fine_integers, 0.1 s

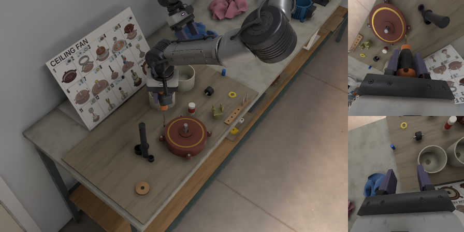R 210 4 179, -33 58 -75, 87 50 0, 50. L 419 351 244, 0 1 -100, 95 -31 0, 33. Base. Camera 615 1105 1105, -19 -60 -78, -96 30 0
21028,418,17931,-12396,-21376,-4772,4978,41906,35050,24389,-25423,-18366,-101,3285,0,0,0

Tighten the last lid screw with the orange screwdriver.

21026,427,17922,-12396,-21379,-4773,4979,40884,34307,24578,-20936,-23427,-81,17,2,1,0
